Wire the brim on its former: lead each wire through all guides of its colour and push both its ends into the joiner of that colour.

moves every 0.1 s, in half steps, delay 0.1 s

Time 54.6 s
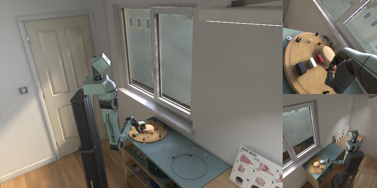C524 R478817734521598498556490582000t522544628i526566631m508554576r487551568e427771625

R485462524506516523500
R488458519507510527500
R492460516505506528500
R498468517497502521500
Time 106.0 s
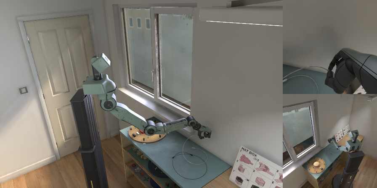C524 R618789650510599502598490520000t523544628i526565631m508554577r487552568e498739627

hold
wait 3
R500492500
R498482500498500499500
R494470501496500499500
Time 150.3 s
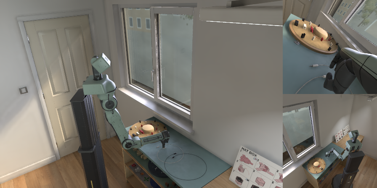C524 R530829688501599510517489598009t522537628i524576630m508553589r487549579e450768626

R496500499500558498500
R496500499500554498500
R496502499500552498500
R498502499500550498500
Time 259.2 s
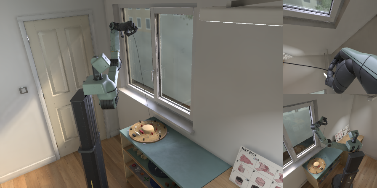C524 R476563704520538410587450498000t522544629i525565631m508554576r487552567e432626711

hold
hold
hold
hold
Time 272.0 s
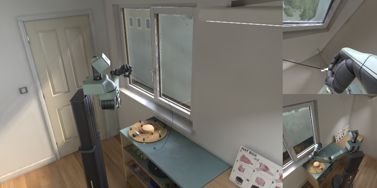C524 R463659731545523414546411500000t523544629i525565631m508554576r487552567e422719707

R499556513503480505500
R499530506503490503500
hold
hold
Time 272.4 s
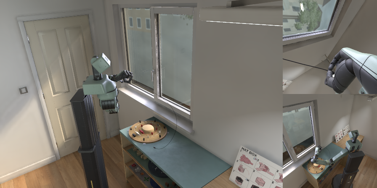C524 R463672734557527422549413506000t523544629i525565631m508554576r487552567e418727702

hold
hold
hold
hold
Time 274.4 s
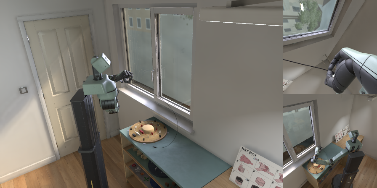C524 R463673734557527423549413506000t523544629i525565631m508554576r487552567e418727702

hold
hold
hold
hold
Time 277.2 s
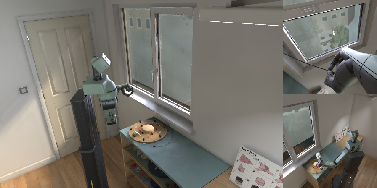C524 R462714744568562461573443537000t523544629i525565631m508554576r487552567e413745684

hold
hold
hold
hold
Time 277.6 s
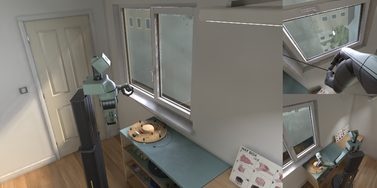C524 R462713744568562461573443537000t523544629i525565631m508554576r487552567e413745684

R500510502502498501500t502514494
R501526506503498503500
R501546512506496507500
R500564516511494510500
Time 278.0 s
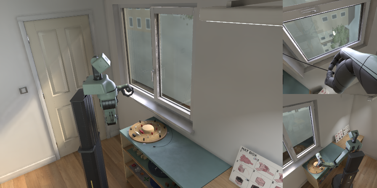C524 R462716745568563462573443537000t523544629i525565631m508554576r487552567e413746683

R500572518513494511500
R500572518514494513500
R498570515516496517500
R497566513519498520500
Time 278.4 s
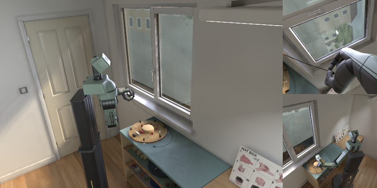C524 R462732749564571471576446535000t523544629i525565631m508554576r487552567e415750679

R495562514520498522500
R495562512520498522500
R494562510522498521500
R494562510522498521500
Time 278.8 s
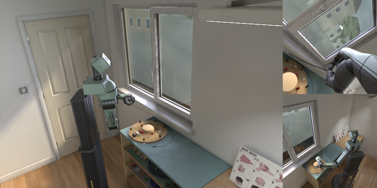C524 R461747753552584483584453529000t523544629i525565631m508554576r487552567e417753675

R495562512522498521500
R497562511520498522500
R497560511520498522500
R496556509519498520500
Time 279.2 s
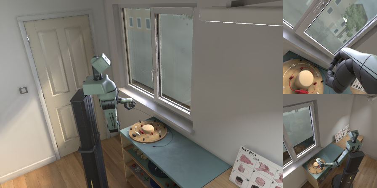C524 R459761756538592498590463523000t523544629i525565631m508554576r487552567e419757669

R496540507514498515500
R497526505509498510500
R499512502505500505500
hold
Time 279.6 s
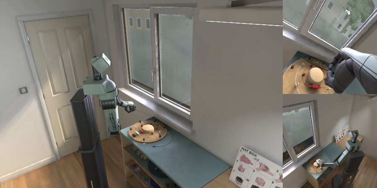C524 R458771758527596509594472520000t523544629i525565631m508554576r487552567e421760664

hold
hold
hold
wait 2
R496504499498494500500
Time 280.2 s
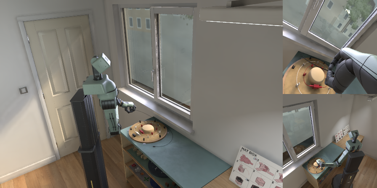C524 R458772758526596510594472520000t523544629i525565631m508554576r487552567e421760664

R489508499498488500500
R485512498496484501500
R483514496496482501500
R485520498496484501500
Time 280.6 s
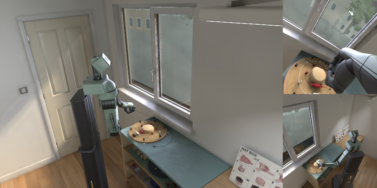C524 R456773758525596510592473528000t523544629i525565631m508554576r487552567e421761661

R487524499494486501500
R489526499494490499500
R491526498496492499500
R493524498496492501500
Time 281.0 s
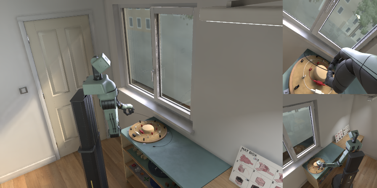C524 R453778758524597508589475538000t523544629i525565631m508554576r487552567e421763658

R493520496496494501500
R493518496498494499500
R493518498498494499500
R498516499498498500500
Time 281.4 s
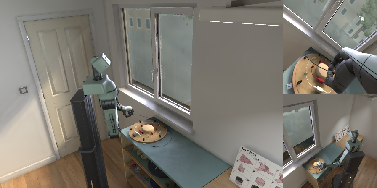C524 R451783757524597507587476544000t523544629i525565631m508554576r487552567e421764655

R503514495498504500500
R510518489494512501500
R516526480488516503500
R519534470483518506500
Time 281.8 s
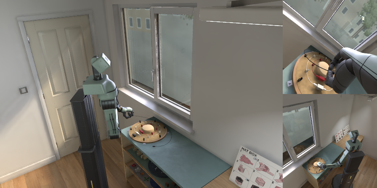C524 R452787755524597503588477542000t523544629i525565631m508554576r487552567e421764655

R518540465482518509500
R515536468483516506500
R512530474485514506500
R507516486
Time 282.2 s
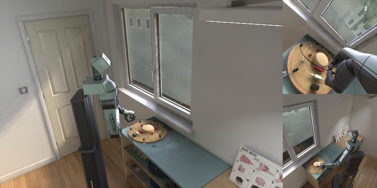C524 R455795748518598488594486532000t523544629i525565631m508554576r487552567e422763657

R503504495496502501500
hold
R500500500
hold
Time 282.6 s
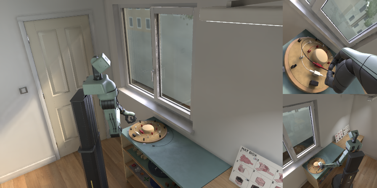C524 R456797746516597483595489529000t523544629i525565631m508554576r487552567e423763658

hold
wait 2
R497508503505506503500
R494520508508512506500
R491530513511516510500
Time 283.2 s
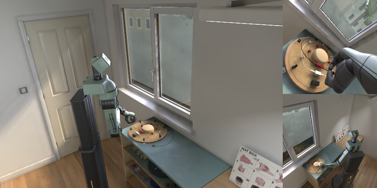C524 R455799746514598485596490526000t523544629i525565631m508554576r487552567e423763658

R487534515513518511500
R487536514515518513500
R487534514515518513500
R490530511513516509500
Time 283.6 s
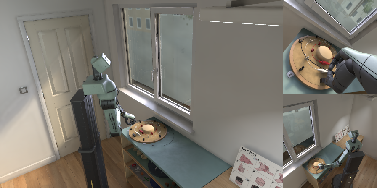C524 R452807750504600494599497512000t523544629i525565631m508554576r487552567e423762660

R492522508510512508500
R495512505505508505500
hold
R500500500
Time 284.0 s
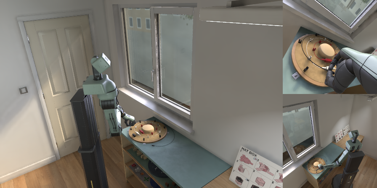C524 R451811752499600500600501504000t523544629i525565631m508554576r487552567e423762661

hold
hold
hold
R504496517494496499500
R509492535489494499500
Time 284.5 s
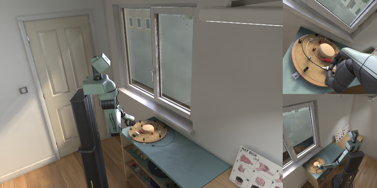C524 R451811752499600499600501504000t523544629i525565631m508554576r487552567e423762661

R511488543487492497500
R510490539489492499500
R506494523494496499500
R502498508
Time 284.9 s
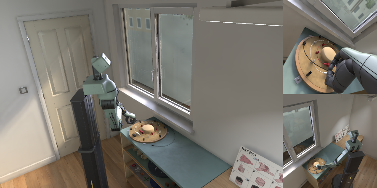C524 R453809760501600491600500509000t523544629i525565631m508554576r487552567e424756672

hold
hold
hold
R502510500
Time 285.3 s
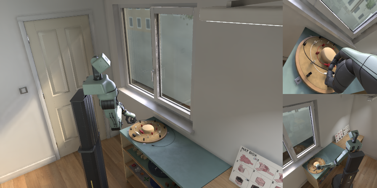C524 R453809761501599490600500509000t523544629i525565631m508554576r487552567e424755673

R502518500
R501522498498500499500
R501524498
R501522498498502499500
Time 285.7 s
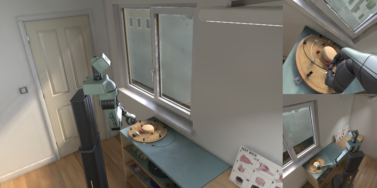C524 R453812760501599489600500509000t523544629i525565631m508554576r487552567e424755674

R501520498
R500516502
R500514502
R499512494507498502500
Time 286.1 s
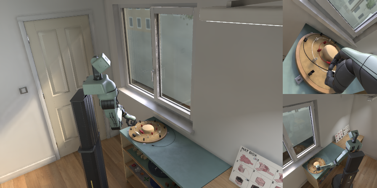C524 R454817760502599488600499509000t523544629i525565631m508554576r487552567e424754674

R496514483512496505500
R493516463516494508500
R491518447519494510500
R491520447519496510500
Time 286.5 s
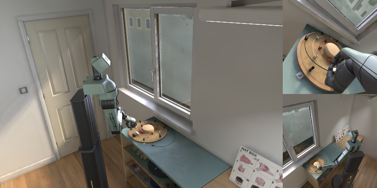C524 R452821755497600497599503512000t523544629i525565631m508554576r487552567e424759665

R493516456514498507500
R496508476507498504500
R499504494
hold
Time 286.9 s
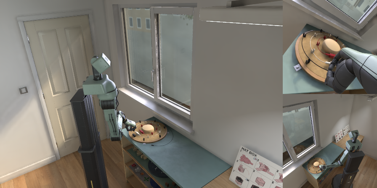C524 R451823748493600506599506514000t523544629i525565631m508554576r487552567e425766650

hold
hold
R498508500
R498516500500498500500
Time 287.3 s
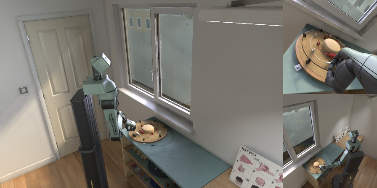C524 R451824748493600506599506514000t523544629i525565631m508554576r487552567e425766650

R500522500
R502522500500502498500
R502518500
R500514500
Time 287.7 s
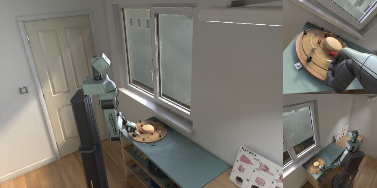C524 R451828748494600506599506514000t523544629i525565631m508554576r487552567e425766650

R496508501498498500500
R493504506500496500500
R495500505500496500500
hold
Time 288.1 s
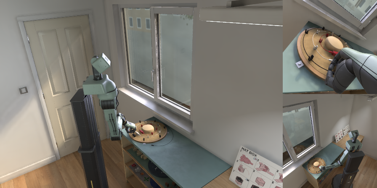C524 R450830749494600505599506516000t523544629i525565631m508554576r487552567e425766651

hold
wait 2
R500502500504494499500
R499502502510488498500
R499502502513482495500
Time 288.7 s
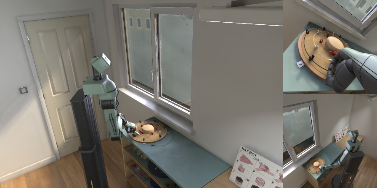C524 R450830749494600505598506517000t523544629i525565631m508554576r487552567e425766650

R499504502515476492500
R499504502517472492500
R499504502519472493500
R499504504517476494500
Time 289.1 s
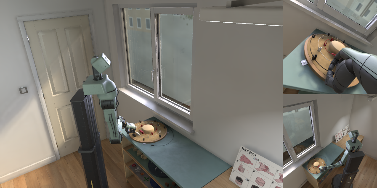C524 R450831750497599514595499533000t523544629i525565631m508554576r487552567e425768641

R500506502513480493500
R502506501507488494500
R504506501503494495500
hold
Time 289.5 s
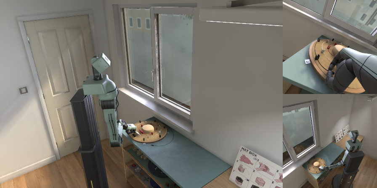C524 R450832751499597523587490548000t523544629i525565631m508554576r487552567e425770634

hold
hold
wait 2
R503502497502500500500
R504504493504500501500
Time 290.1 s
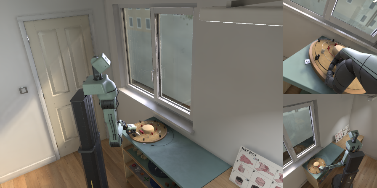C524 R450832751500597524586488549000t523544629i525565631m508554576r487552567e425770634

R506502490
R506500492
R505500495
R503500495
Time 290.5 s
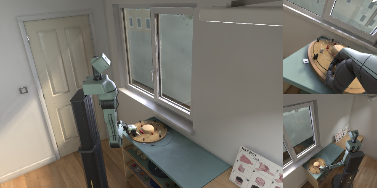C524 R451833750499597526587487549000t523544629i525565631m508554576r487552567e425770631

R503500495
hold
hold
hold
